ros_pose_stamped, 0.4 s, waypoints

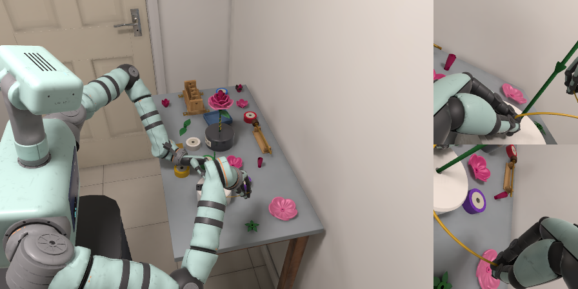R 576 -1 938, 30 -21 -93, 55 83 0, 0, tips 11 36 104, 17 40 105, 3 39 105. L 484 147 881, 17 -97 -19, -98 -18 -1, 0, tips 12 -38 105, 18 -42 106, 4 -37 105. Base. Camera 329 -649 1754, 17 73 -67, 97 -22 1
right_pose: {position: {x: 0.5763, y: -0.0007, z: 0.9375}, orientation: {x: 0.283, y: 0.941, z: -0.056, w: 0.179}}
right_gripper: {position: 0.0000}
right_thumb: {thumb_x: 0.0113, thumb_y: 0.0359, thumb_z: 0.1037}
right_index: {index_x: 0.0173, index_y: 0.0398, index_z: 0.1047}
right_middle: {middle_x: 0.0033, middle_y: 0.0389, middle_z: 0.1046}
left_pose: {position: {x: 0.4841, y: 0.1471, z: 0.8815}, orientation: {x: 0.590, y: -0.495, z: 0.491, w: 0.408}}
left_gripper: {position: 0.0000}
left_thumb: {thumb_x: 0.0121, thumb_y: -0.0378, thumb_z: 0.1050}
left_index: {index_x: 0.0176, index_y: -0.0423, index_z: 0.1055}
left_middle: {middle_x: 0.0038, middle_y: -0.0375, middle_z: 0.1050}
base: {forward: 0.0000, left: 0.0000, turn_left: 0.000}

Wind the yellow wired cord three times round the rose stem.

right_pose: {position: {x: 0.6368, y: 0.0652, z: 0.9541}, orientation: {x: 0.208, y: 0.962, z: -0.035, w: 0.171}}
right_thumb: {thumb_x: 0.0137, thumb_y: 0.0449, thumb_z: 0.1005}
right_index: {index_x: 0.0166, index_y: 0.0329, index_z: 0.1020}
right_middle: {middle_x: 0.0037, middle_y: 0.0371, middle_z: 0.1033}
left_pose: {position: {x: 0.4858, y: 0.1485, z: 0.8770}, orientation: {x: 0.591, y: -0.499, z: 0.487, w: 0.407}}
left_thumb: {thumb_x: 0.0138, thumb_y: -0.0503, thumb_z: 0.1006}
left_index: {index_x: 0.0165, index_y: -0.0320, index_z: 0.1021}
left_middle: {middle_x: 0.0040, middle_y: -0.0341, middle_z: 0.1032}
base: {forward: 0.0000, left: -0.0002, turn_left: 0.000}
